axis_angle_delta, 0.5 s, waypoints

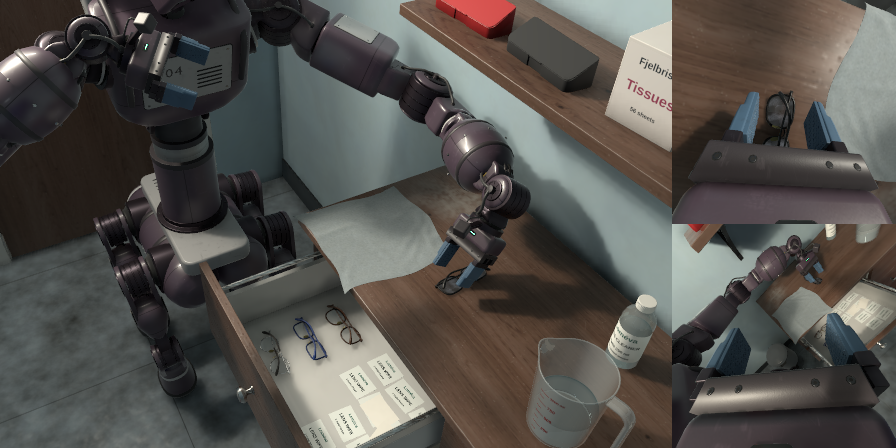R 470 -61 1254, 43 82 -38, 80 -54 -27, 94. L 784 303 893, 5 -61 -79, -100 -9 1, 57. Camera 1466 -337 1826, -65 36 -67, 48 88 1

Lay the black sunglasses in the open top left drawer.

right position: 0.0 0.0 0.0
left position: 0.0 -0.2 -2.3; rotation: 0.08 -0.85 -0.53 0.1; gripper: 5.0
